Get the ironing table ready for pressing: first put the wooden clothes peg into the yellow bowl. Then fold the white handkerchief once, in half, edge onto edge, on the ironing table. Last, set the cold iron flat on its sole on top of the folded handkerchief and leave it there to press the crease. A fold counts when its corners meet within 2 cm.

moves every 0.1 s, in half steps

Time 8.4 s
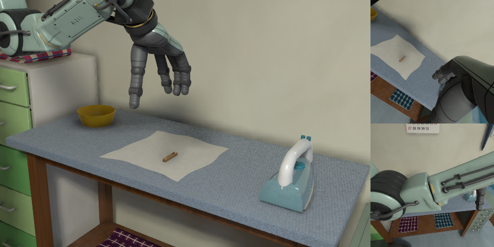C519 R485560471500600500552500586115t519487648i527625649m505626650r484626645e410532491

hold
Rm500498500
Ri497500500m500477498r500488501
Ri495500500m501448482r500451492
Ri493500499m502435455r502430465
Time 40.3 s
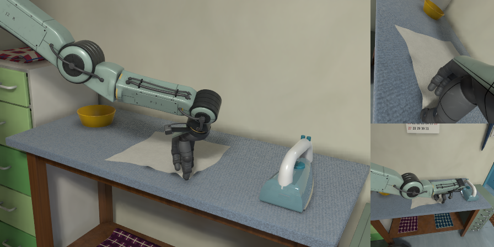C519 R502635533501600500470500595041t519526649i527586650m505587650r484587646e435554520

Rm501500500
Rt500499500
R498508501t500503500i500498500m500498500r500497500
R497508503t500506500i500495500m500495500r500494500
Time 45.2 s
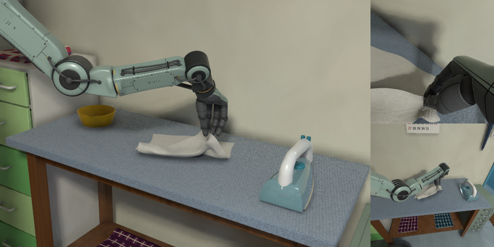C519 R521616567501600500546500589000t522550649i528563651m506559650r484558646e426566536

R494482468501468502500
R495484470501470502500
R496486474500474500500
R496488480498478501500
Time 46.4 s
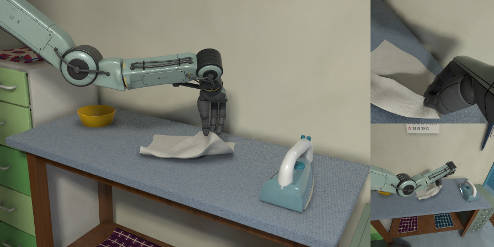C519 R521613561500600500524500597000t522550649i528563651m506559650r484558646e432559532

R515530548500530500500
R515532554500534500500
R516534556500536500500
R518534555501536497500
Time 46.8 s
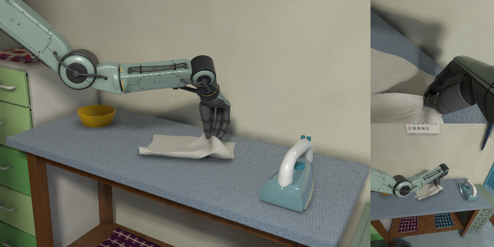C519 R524621574499600500550501587000t522550649i528563651m506559650r484558646e429563538

R517532554501534497500
R515526548499528498500
R516520541499524498500
R517516538501520497500
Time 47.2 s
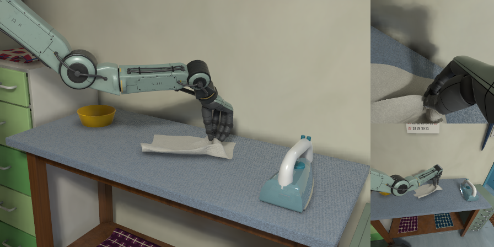C519 R528627584499600500567501574000t523550649i528563651m506559650r484558646e427564545

R517512536501518497500
R515510533499516498500
R514510529499514498500
R508506516
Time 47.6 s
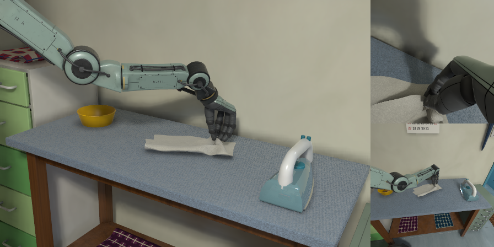C519 R531629591500600500575500567000t523550649i528563651m506559650r484558646e428562549

hold
R500498500500500500500
hold
hold
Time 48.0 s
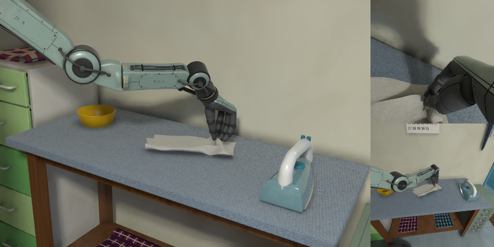C519 R531629591500600500575500567000t523550649i528563651m506559650r484558646e428562550

R505500507
R513500516500498500500
R514498518
hold
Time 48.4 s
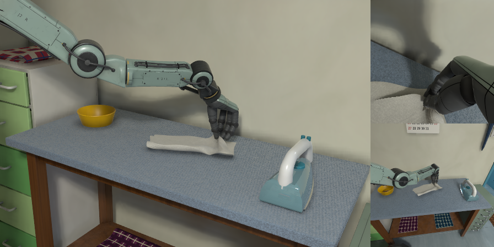C519 R533629594500600500574500567000t523550649i528563651m506559650r484558646e431558551

hold
hold
hold
hold
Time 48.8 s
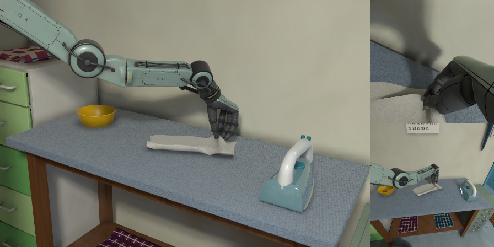C519 R533629594500600500574500567000t523550649i528563651m506559650r484558646e431558551

hold
Re499512498
R500498500e497524499
Re497532499
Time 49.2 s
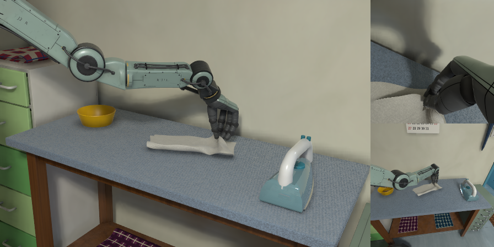C519 R533629594500600500574500567000t523550649i528563651m506559650r484558646e431560551

Re497536499
Re497540499
Re497540499
Re500534500
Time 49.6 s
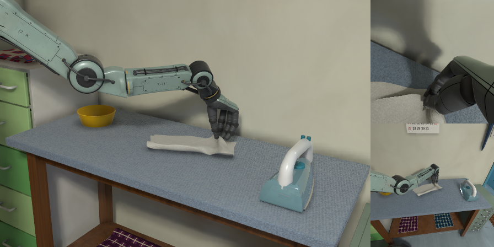C519 R533629594500600500574500567000t523550649i528563651m506559650r484558646e430569551

R500500500e502528499
Re502522499
R500502500
R500500500
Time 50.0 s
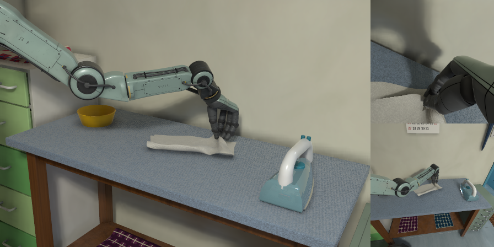C519 R533629594500600500574500567000t523550649i528563651m506559650r484558646e430574551

hold
hold
hold
Rt501532485i498479491r500501500
Rt499518492i499493497m499500498r500508501
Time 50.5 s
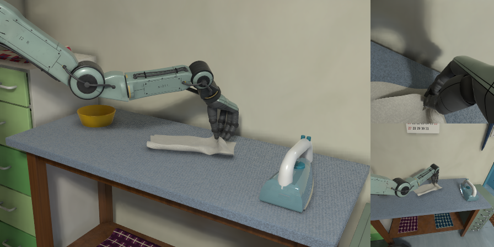C519 R533629594500600500574500567000t522550649i527563651m506559650r484558646e430573551

Rt497492499i500509500m499510498r500515501
Rt498478500i502514499m499525501r499528502
Rt497474500i500519499m500525501r500521500
Rt499481500i500517499m500518501r501511498
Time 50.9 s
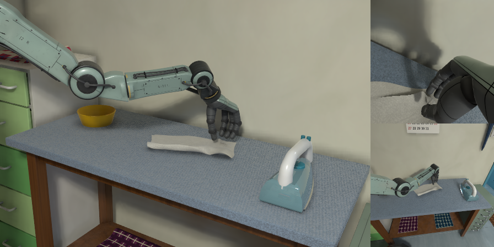C519 R533629594500600500574500567026t520533649i527577650m505580650r483583647e430573551

Rt500493500i500509500m500506500r501503498
Rm500501500
Rt500501500
hold
R503502501501500497500
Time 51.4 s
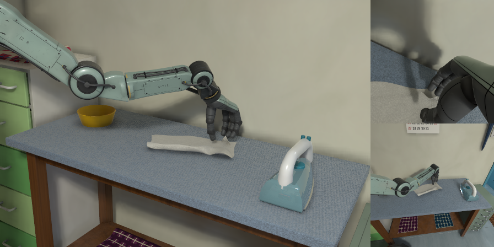C519 R533629594500600500574500567041t520526649i527586650m505586650r484586645e430573551

R512510504506500493500
R523516508513500489500
R530514516515498483500
R533510519514498481500
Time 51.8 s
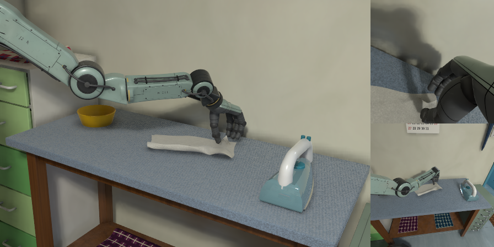C519 R538632596508599507573489567040t519527649i527586650m505586650r484586645e431573550

R534504521515500483500
R533500524515500483500
R535498523513500484500
R534496521513500484500e519478505
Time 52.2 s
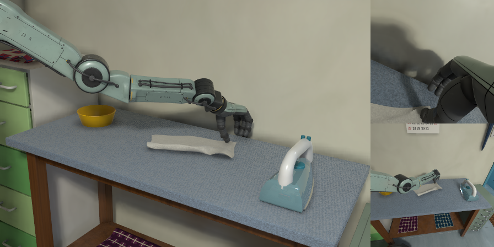C519 R547632602521596519570472565040t519527649i527586650m505586650r484586645e434568551

R529484519512502487500
R520472512509502490500
R513452499505502496500
R503442481499504503500
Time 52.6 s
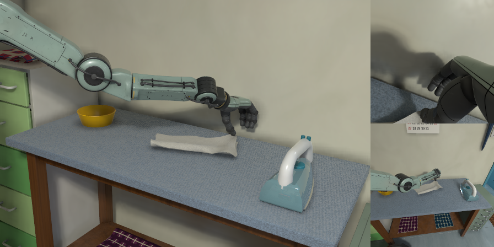C519 R551626604526594524569465563040t519527649i527586650m505586650r484586645e436567551

R501434452492512507500
R499434432490518513500
R501434422489520515500
R500440425489520515500
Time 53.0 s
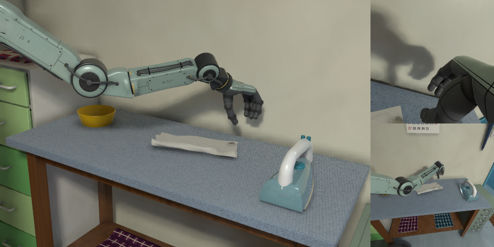C519 R551612591521597515579474556040t519527649i527586650m505586650r484586645e434571547

R502452439493516514500
R501468459496510510500
R501484480496506506500
R500496494
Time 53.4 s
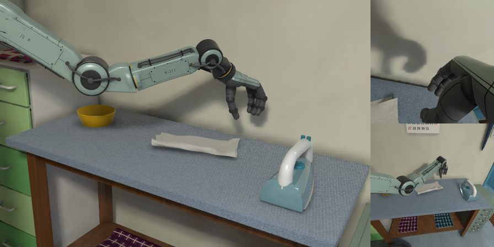C519 R551604581515598509585483550040t519527649i527586650m505586650r484586645e436569545

hold
hold
hold
hold
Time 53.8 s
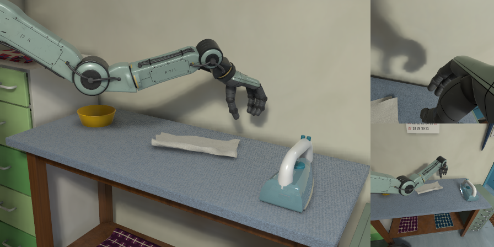C519 R551604580515599509585483550040t519527649i527586650m505586650r484586645e436569545

R477504503498490501500t500498500i500502500m500502500r500502500
R450510505497482503500t500497500i500503500m500503500r500503500
R424518504496474506500
R408522506496468506500
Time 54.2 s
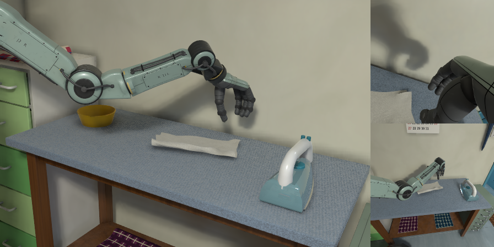C519 R539607581511599508577486562046t519524648i527588650m505589650r484589646e431575544

R400526507495464509500
R396526509495464509500
R396524509495462509500
R396526509492462507500
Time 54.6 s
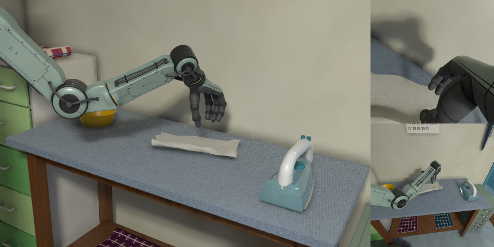C519 R516612583505600506558492581046t519524648i527589650m505589650r484589646e421585542

R396526509492464507500
R394528510492464507500
R400538507494466507500
R408550506495470504500
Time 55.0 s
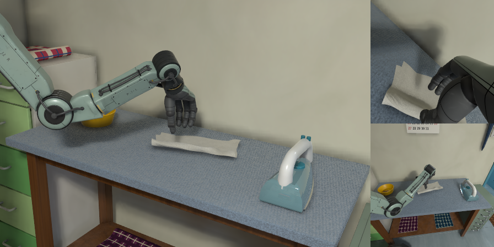C519 R496619584502600501538498593046t519524648i527589650m505589650r484589646e410594542

R431556506497478503500
R455556505499486503500
R475550503499492503500
R489540500
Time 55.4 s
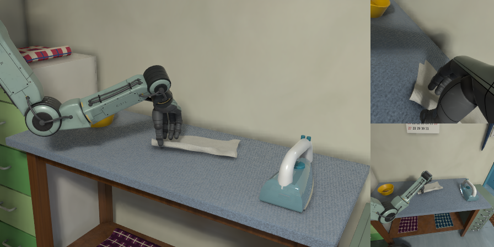C519 R485631584501600500526500597046t519524648i527589650m505589650r484589646e401599541

R497520499
hold
R500500500
hold
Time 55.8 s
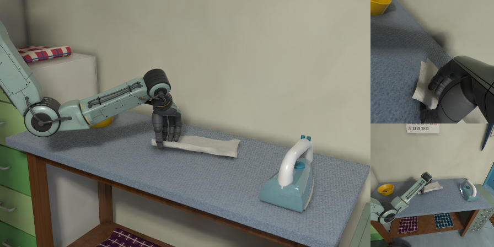C519 R485633584500600500526500597046t519524648i527589650m505589650r484589646e400599541

Rt500502500i500497500m500497500r500498500
R499500498t500506500i500494500m500494500r500495500
Rt500509500i500491500m500491500r500491500
R499500496t500511500i500489500m500490500r500489500
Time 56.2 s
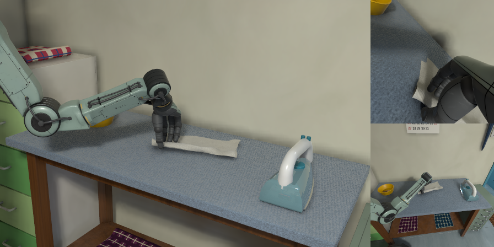C519 R485633584500600500526500596032t519530649i527581650m505582650r484582646e400599541

R499500496t500510500i500489499m500489499r500489500
R499500496t500510500i500493499m500494499
R499500496t500503500i500494500m500494500r500495500
R499500496t500503500m500496500r500496500
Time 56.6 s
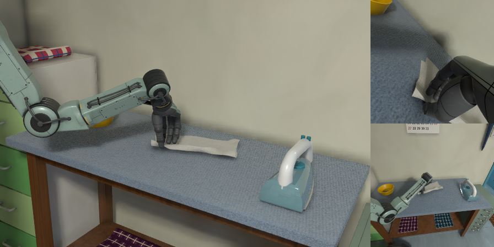C519 R485633583500600500526500596016t519538649i527572650m505573650r484573646e400599541

R499500496t500505498i500498499m500498499r500495500
Rt502519495i500491497m501495498r500495500
R499500496t503529489i499485494m501492496r500496500
Rt503527490i499486495m501491497
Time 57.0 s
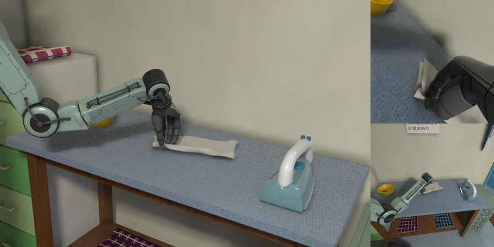C519 R485633582501600500526500596001t521549646i527565648m505572649r484568646e400600540

R499502496t501519492i500491496m500492497
R499504496t501515494i500492497r500499500
R498504494t501512496i500492498m500494498r500498500
R497502493t501507498i499494499m500496499
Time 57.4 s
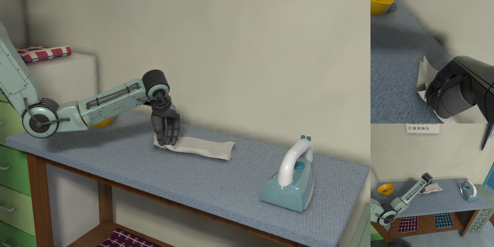C519 R484633581500600500526500596000t520556644i527566649m505566648r484566646e399600540

R497500486t501500500i500496499m500500501
R496500484t501498501i500497499r500498500
R497500486t501497502i500498500m500501501
R497500493t501496502i500499500
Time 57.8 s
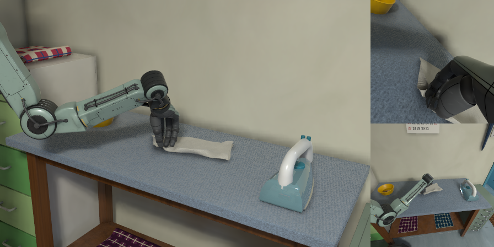C519 R483633579500600500526500596000t519552646i527566649m505566649r484564646e398600539

Rt501496502i499500500
R500500500t500491502i500504500m500503500r500507500
Ri500504501m500503501
hold
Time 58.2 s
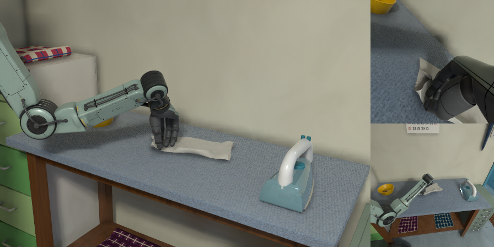C519 R483633578500600500526500596005t519544648i527569649m505569649r484568646e398600539

hold
R499500496t500497500i500502500m500503500r500503500
R498500494t500494500i500506500m500506500r500506500
R498500494t500491500i500509500m500509500r500509500
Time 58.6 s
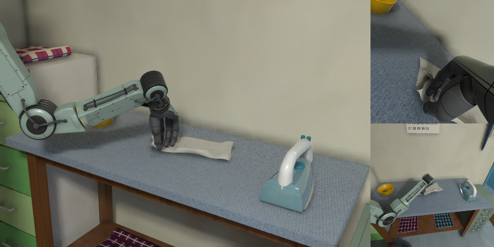C519 R483633578500600500526500596013t519540648i527572650m505572650r484573646e398600539

R498500494t500489500i500511500m500511500r500510500
R499500492t500489500i500511500m500511500r500511500
R499500492
R498500494r500504500
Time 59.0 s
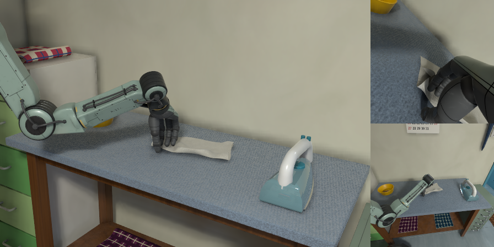C519 R483633576500600500526500596039t519527648i527585650m505585650r484586646e398601538

R498496494
R498482494
R499466496
R504456499500502500500
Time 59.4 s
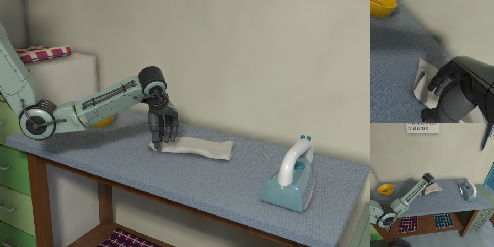C519 R482628575501600500527500596040t519527648i527586650m505586650r484586646e398600538

R512454497500504500500
R529454497501510502500
R548458496501518502500
R569458496500526500500
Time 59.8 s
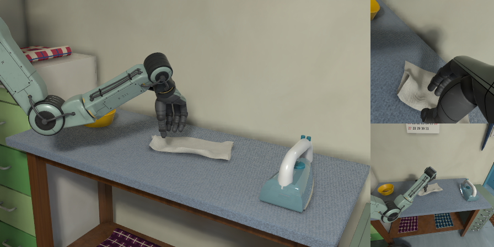C519 R491618574500600500536500593040t519527648i527586650m505586650r484586646e405597538

R582460495500530500500
R584460495500530500500
R580462496499530498500
R564470498499524498500
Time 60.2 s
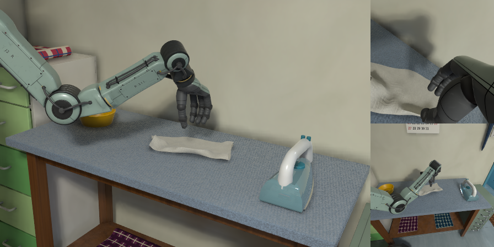C519 R507611574499600500554500584040t519527648i527586650m505586650r484586646e417589539

R542480498499516498500
R521490498
hold
hold
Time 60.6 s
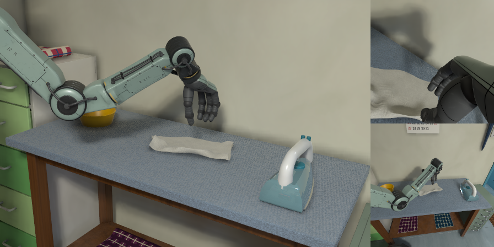C519 R512608573500600500560500580040t519527648i527586650m505586650r484586646e420586540

hold
R510482492501508497500t500497500i500503500m500503500r500503500
R522460480503514497500t500493500i500506500m500506500r500507500
R533438470503520497500i500507500m500507500r500507500
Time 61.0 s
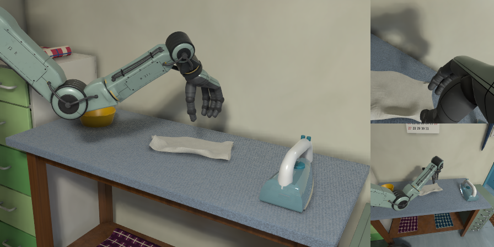C519 R516602571501600501566498575048t519523648i527590650m505590650r484591646e422585539

R539424463505524496500
R542416460504528494500t501498500
R544418459504528494500
R547418456504530494500
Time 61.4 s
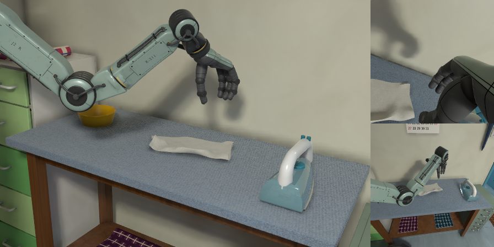C519 R526584562506600504580493560055t520520648i527593650m505593650r484594646e429578536

R548420453504532494500
R550430452503534492500
R554440451503534490500
R554452451503534490500
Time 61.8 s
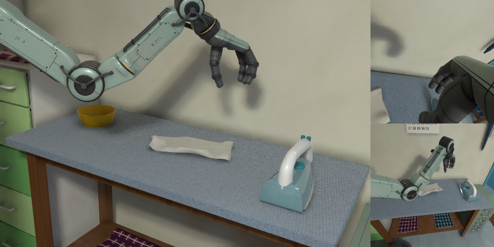C519 R538569551512599505592487537055t520520648i527593650m505593650r484594646e436570534

R554462451503534490500
R554474451503536490500
R554482451500536489500
R554490451498534490500
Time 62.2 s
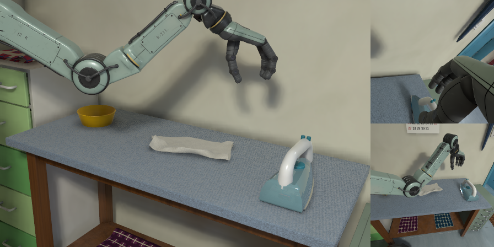C519 R550564540520598503597480511055t520520648i527593650m505593650r484594646e439564532

R554492453498534490500
R554494453498536490500
R554494453498536490500
R554494453497534488500
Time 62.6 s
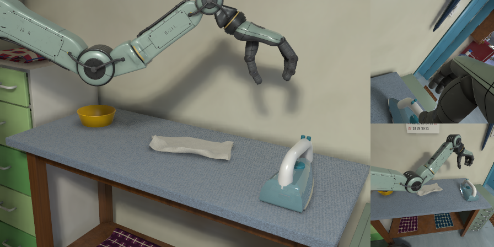C519 R563562529526597496595474485055t520520648i527593650m505593650r484594646e443558532

R554494453496534489500
R553496455496534491500
R549494461496532491500
R539496469495526493500
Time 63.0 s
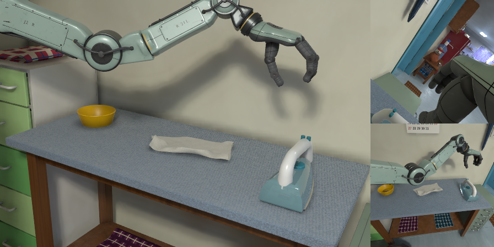C519 R573561520529595489588469465055t520520648i527593650m505593650r484594646e448548533

R528498478496518495500
R513500489
R504500499499502496500
R500502500
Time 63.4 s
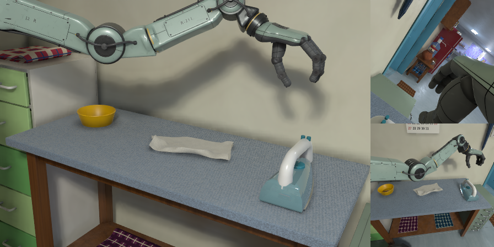C519 R577560517531594485584466458055t520520648i527593650m505593650r484594646e450543534

hold
hold
hold
R498502501
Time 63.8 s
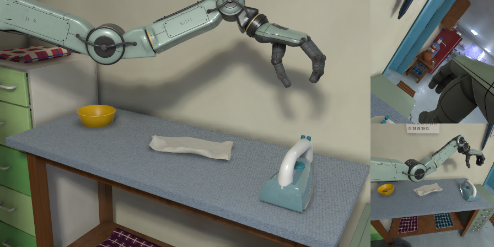C519 R577560517531594485584465458055t520520648i527593650m505593650r484594646e450544534

R498512501e501512502
R500528500e501526502
R500542500e500536500
R500542500e500536500
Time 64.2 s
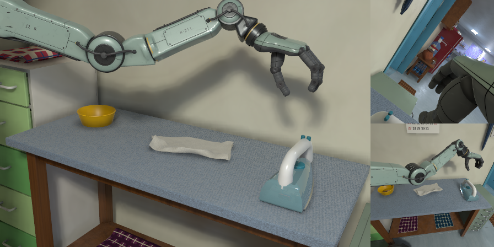C519 R577567517531594485584466458055t520520648i527593650m505593650r484594646e449549534

R500534500e500534500
R498532501e503534501
R498536501e501536502
R501534502e503532501
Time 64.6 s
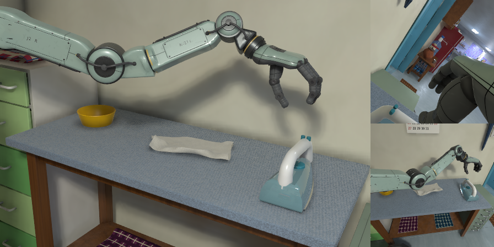C519 R577574517531594485584465458055t520520648i527593650m505593650r484594646e449557534

R500534500e503532501
R500532500e502532499
R500532500e502534499
R500534500e502536499
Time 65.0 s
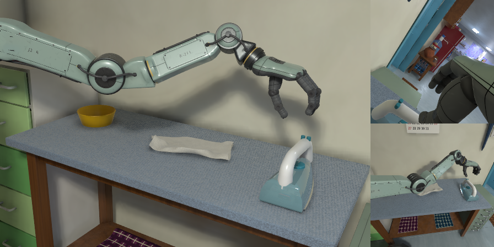C519 R577582517531594485584465458055t520520648i527593650m505593650r484594646e449564534

R498538501e500538500
R498532501e500534500
R500528500e502530499
R500520500e504526500
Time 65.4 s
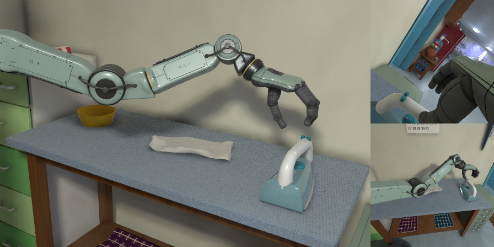C519 R577589517531594485584465458055t520520648i527593650m505593650r484594646e449572534

Re503516503
hold
hold
hold
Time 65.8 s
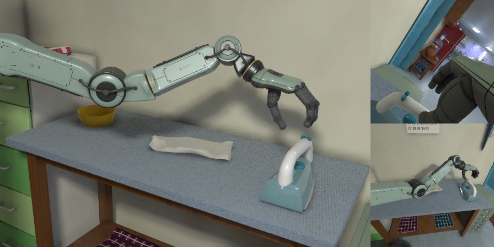C519 R577590517531594485584465458055t520520648i527593650m505593650r484594646e450574534

hold
R505524496500504500500
R510546492500508500500
R514554492500508500500
